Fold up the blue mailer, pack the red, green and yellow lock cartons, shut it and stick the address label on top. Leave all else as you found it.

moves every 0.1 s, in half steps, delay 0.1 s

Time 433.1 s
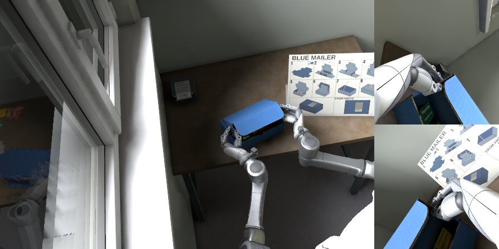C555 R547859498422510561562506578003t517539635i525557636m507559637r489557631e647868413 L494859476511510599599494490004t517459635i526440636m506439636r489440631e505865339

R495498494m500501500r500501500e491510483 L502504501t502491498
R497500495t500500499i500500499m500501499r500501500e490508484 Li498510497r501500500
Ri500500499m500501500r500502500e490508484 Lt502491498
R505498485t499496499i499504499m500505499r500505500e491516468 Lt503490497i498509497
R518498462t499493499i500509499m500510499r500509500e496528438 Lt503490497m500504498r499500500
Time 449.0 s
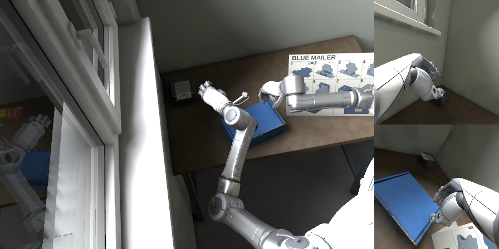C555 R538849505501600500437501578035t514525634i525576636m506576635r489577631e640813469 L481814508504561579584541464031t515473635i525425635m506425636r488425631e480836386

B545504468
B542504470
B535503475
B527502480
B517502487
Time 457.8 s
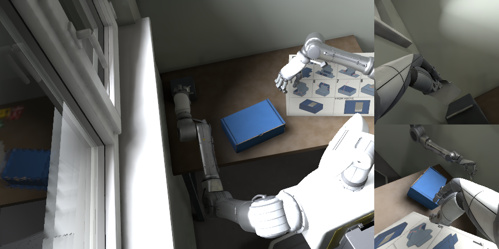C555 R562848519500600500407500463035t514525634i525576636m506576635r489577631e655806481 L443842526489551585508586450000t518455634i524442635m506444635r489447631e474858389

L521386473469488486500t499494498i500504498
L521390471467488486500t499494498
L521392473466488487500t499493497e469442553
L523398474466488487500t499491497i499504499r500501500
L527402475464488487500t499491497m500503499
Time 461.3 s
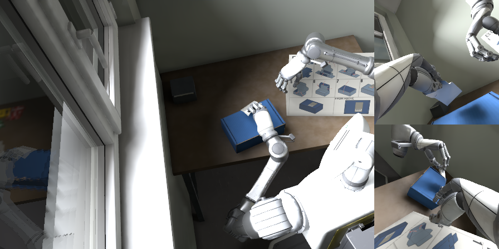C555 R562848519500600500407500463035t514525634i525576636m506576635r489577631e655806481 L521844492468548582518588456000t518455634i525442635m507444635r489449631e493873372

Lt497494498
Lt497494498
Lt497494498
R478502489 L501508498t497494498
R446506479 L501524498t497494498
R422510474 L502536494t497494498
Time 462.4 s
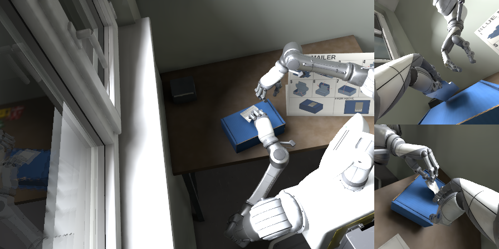C555 R537853511500600499407500463035t514525634i525576636m506576635r489577631e638810483 L522855489468549581518587454000t518455634i525442635m507444635r489449631e493874368

R430522474e441508501 L505526483491500495500t497494498
R446530477 L505526485493500496500t497494498m500501500e503504490
R462538480 L507526485492500498500t497494498e502502492
R470544480 L506528487492500498500t497494498
R480542483 L503520490494500498500t497494498m500502499
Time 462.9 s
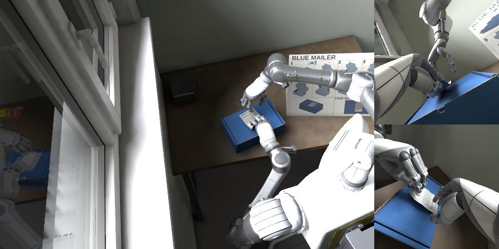C555 R522861506500600500407500463035t514525634i525576636m506576635r489577631e625813483 L523862485469556577521583448000t518455634i525442635m507444636r489449631e495875364

R491538487 L502508494t497494498
R500532494 Lt497494498
R503526497 Lt497494498
R502518499i500501500 Lt497493497i500502499r500502499
R502518499m500501501 Lt497491497i500502499
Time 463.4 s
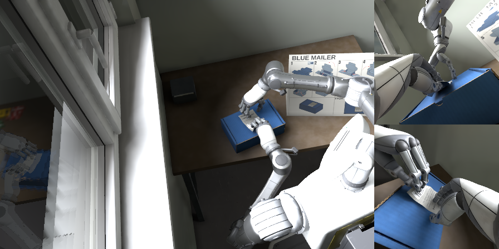C555 R520868504499600500407499463034t514526634i525575635m506575635r489577631e622818481 L524864484470557576521582447000t517456634i524443634m507443636r489448631e495876362

Lt497490497i500503499
R502518499 Lt497490497i499503499m500503499
Rm500502501 Lt497490496r500502499
Lt497490496
Ri500502500 Lt497490496m499504498
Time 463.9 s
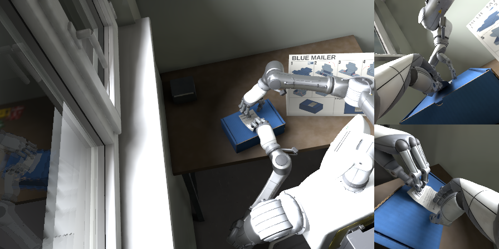C555 R520868504499600501407500463034t514525634i525575635m506575635r489577631e622818481 L524864484470557576521582447000t518456634i525443635m507443636r489449631e495876362

L501500502t496491497
Lt496491497
Ri500502501m500503502 Lt496491497
Rt500499501 Lt496490497m500503499r500502499
Lt496490496
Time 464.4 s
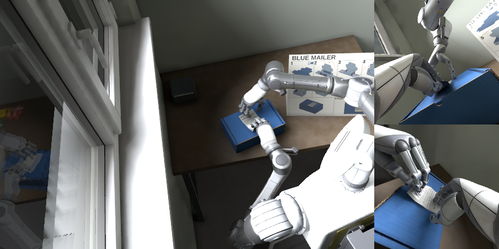C555 R520868504499600501407500463034t514525634i525575635m506575635r489577631e622818481 L524864485469557576521582447000t518456634i524443634m506443636r489449631e495876363

L499500502499500498500t497493497i500502499m500502499
R503518497 L499498504493498496500t499498500i500501500m500501500r500501500
R504518495t500499500 L499496504487498494500t500501500i500499500m500499500r500499500
R504518493m501504502 L498496506483500493500e504498516
L498496506483500493500t500501500i500498500m500499500r500499500e492492525
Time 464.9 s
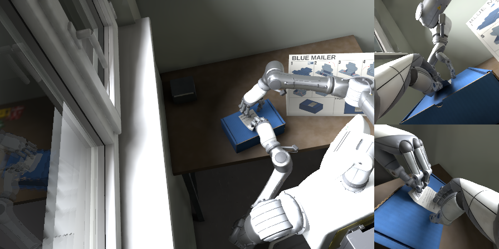C555 R520868504499600501407500463034t514526634i525575635m506576635r489577631e622818481 L524864485471563572524578442000t517457634i525443635m506443636r488448631e497876363

R505518491t500499500 L498494508485500493500t500501500m500498500r500499500
R505518489t500499500i501503500 L498494506485500495500t499503500i500496500m500496500r500496500e491492529
R506518487 L498494506483500495500t499508500i500492501m500492500r500489500e487490534
L498494508483500493500t498512499i500489500m500490499r500484501e487488534
R507518490 L498494508483500493500t498515499i500490501m500490500r500491499e489486534
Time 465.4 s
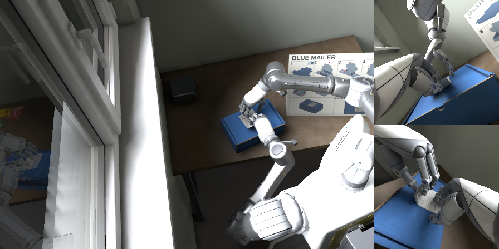C555 R520868503499600501407499463036t514525634i525577635m507576635r489577631e623818481 L523864487475575562528567431011t516463634i525436635m506436636r488440631e495874370

R507518490i500502501m500505502 L498494506483500493500t498511499r500491500e487486534
R508518488i500501501 L499496504485500493500t499507499m500497500e488486532
L499496502485500495500e489488528
R505518489i501500500 L501498496t500501500
Rt500500501m501504502 L503496490t500499500
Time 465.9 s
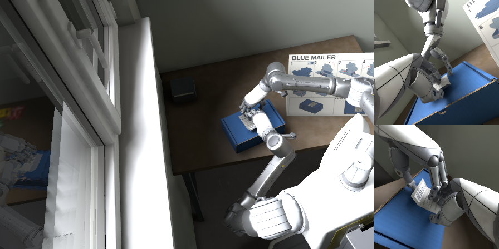C555 R521868502498600501407499463036t514525634i524577636m506576635r489577631e624819481 L523864488480584551531555422031t514476633i525428636m506428635r488428631e492871378

L504496487t500498501
R504518493499498498500 L504496487t500498501
Ri500499500 L503496490t500498501
hold
Ri499499500 Lt500499500
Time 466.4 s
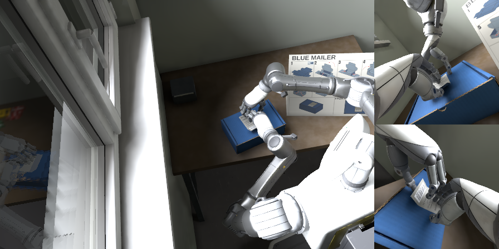C555 R521868502499600501407500463036t514525635i525577636m507577635r489577631e624819481 L524864486479584551531555422028t515472634i525428636m506428635r488428631e493871377

hold
Ri499499500 Lt500499499
L502498494
Ri500499500
L504496493
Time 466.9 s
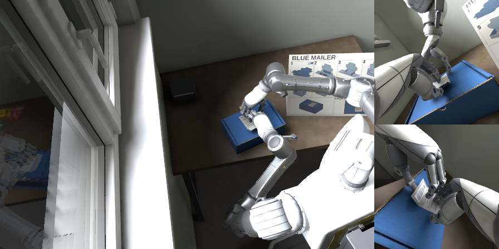C555 R521868502499600501407500462035t514525635i525576636m507577635r489577631e624819481 L524864486479584550531555422026t515470634i525428636m506428635r488428631e493871377

Rm500503502 L505496491
Rt500500499
hold
R505518497
Rt500501500 Lt500500501
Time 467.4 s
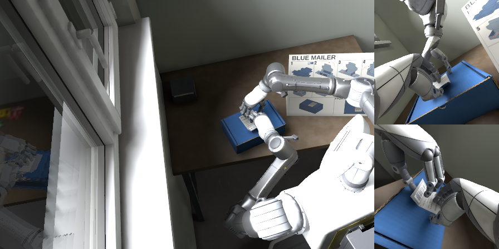C555 R521868502498600501407499462036t514524634i524576635m506576635r489577631e624819481 L525864485479584551531555422026t515471634i525428636m506428635r488428631e493871376

L500498494
L507492477
R504518495i501500500 L509484457e500506481
R504518480 L498470439e490506472
R504516466t500502500 L484458428e483504468
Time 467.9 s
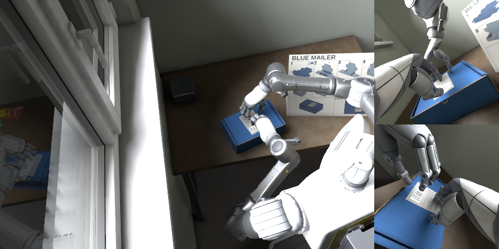C555 R521868501498600501407499463035t514524634i525575635m506576635r489577631e625819481 L525860477480584551531555422026t515471635i525428636m506428635r488428631e493873372

R503516457m501504502 L474452423e480504464
R501514454i500501500 L470448422e479502466
R501514454i500502500m501506502 L468448421e480502469
R503512457 L472452429e484500476
R505512458t500502501 L483472455e491500487
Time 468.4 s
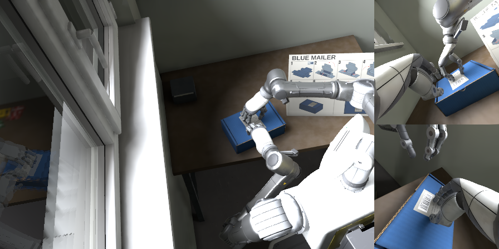C555 R521868491499600501407499463035t514525634i525576635m506575635r489577631e628821480 L518847457480584551531555422026t515471635i525428636m506428635r488428631e488873363

R509512459m501506503 Le496498499
R510512459
R510512461
R506512473
R504512489t500499500
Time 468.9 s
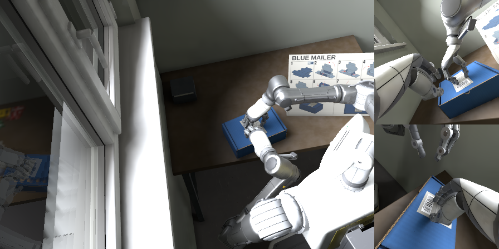C555 R522868483499600501407500463033t515527635i525576635m507576636r489577631e630823479 L517846455480584551531554422026t515471635i525428636m506428635r488428631e487873363

R498512508m501505501
R490512524 L500498500
R487512536t500498500
R486512540
R486512540t499496500
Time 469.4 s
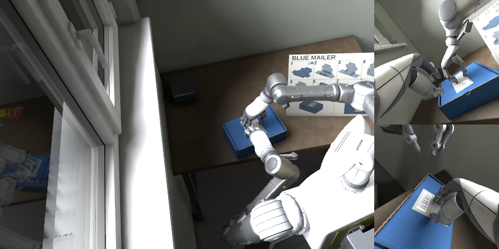C555 R520868489500600500407500463032t515529634i525576635m508577636r489577631e626822480 L518846455479584551531555422026t515471635i525428636m506428635r488428631e487873363

R486512540m499504501
R488512540t499495500
R488512540t499494501
R488512540
R489512534t499499500i500499500m499500500
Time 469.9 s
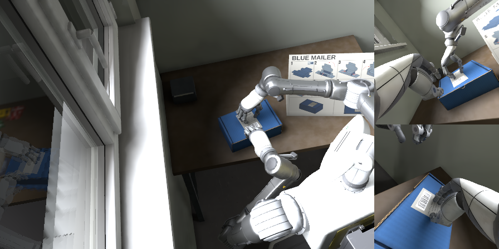C555 R516868498499600500407499462033t515528633i525576635m507577635r489577631e619819480 L517846455479584551531555422026t515471635i525428636m506428635r488428631e487873363

R495512522t500504500i500497500m500498500
Rt500508499i499495499m500497499
R503512505t500508499
Rt500507499
Rt499502500i500499500
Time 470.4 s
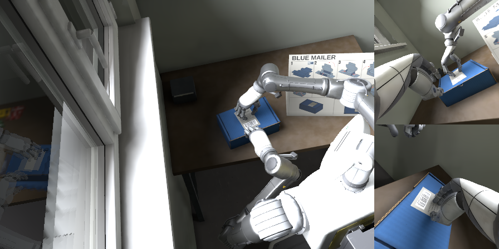C555 R515868501500600500407500463025t516532633i524572634m507574634r489577631e618818480 L518846455479584551531555422026t515471635i525428636m506428635r488428631e487873363

Rt499499501i500501501m500500501
Rt499497501i501502501m500501501
hold
R502496499t499495501i501505501m500503501r500501500
R503470497t498489501i500510501m500508501r500506500
R524444491500502500500t497484501i500514501m500512501r500510500
R556428480t498486500i500512500m500512500r500510500
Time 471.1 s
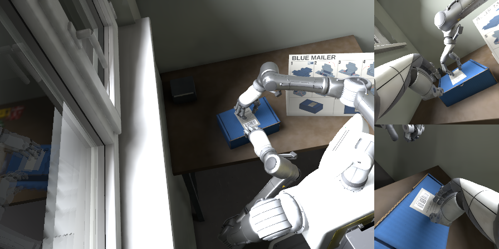C555 R515865501500600500407500463038t514525634i525579635m507579635r489581632e618818481 L517847456480584550531554422026t515471635i525428636m506428635r488428631e487873363

R584430473500504500500e589472511
R592432472 L503498497500500500500
R592434474498504499500
R590436473
R590436473498504499500
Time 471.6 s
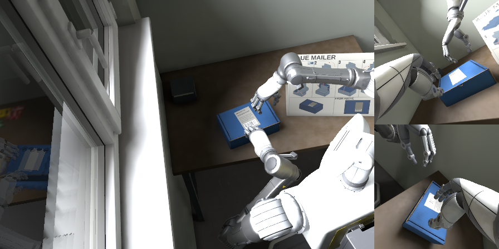C555 R539845494500600501406500466059t512513634i525588635m507589635r489589632e645809483 L517846455480584550531554422026t515471635i525428636m506428635r488428631e487873363

R590434473
R569450479498502499500
R533476489
R506494495
hold
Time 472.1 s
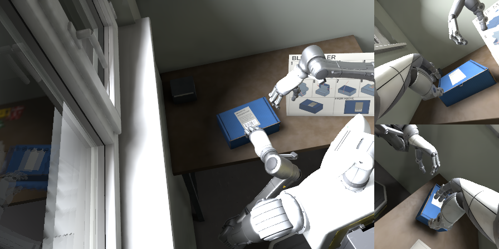C555 R553836491499600500405499468059t512513634i525588635m507589635r489589632e658804481 L518846455480584550531554422026t515471635i525428636m506428635r488428631e487873363

hold
hold
hold
hold
hold
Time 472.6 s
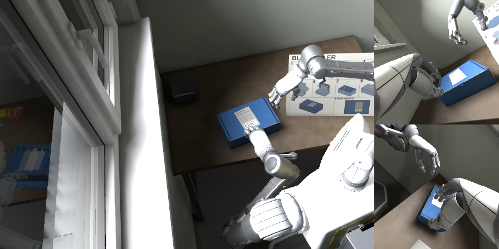C555 R552836491499600500405499468059t512513634i525588635m507589635r489589632e658803481 L517846455480584550531554422026t515471635i525428636m506428635r488428631e487873363

hold
hold
hold
hold
hold
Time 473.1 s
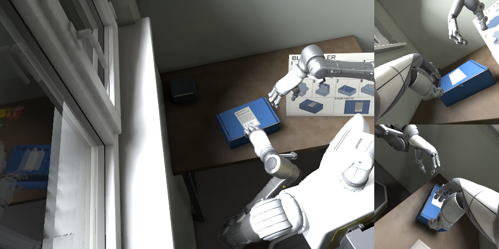C555 R552836491499600500405500468059t512513634i525588635m507589635r489589632e658803481 L517846455480584550531554422026t515471635i525428636m506428635r488428631e487873363

hold
hold
hold
hold
hold
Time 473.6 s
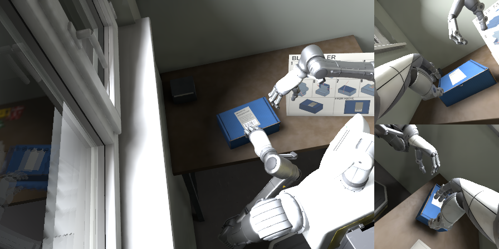C555 R552836491499600500405500468059t512513634i525588635m507589635r489589632e658803481 L517846455480584550531554422026t515471635i525428636m506428635r488428631e487873363

done
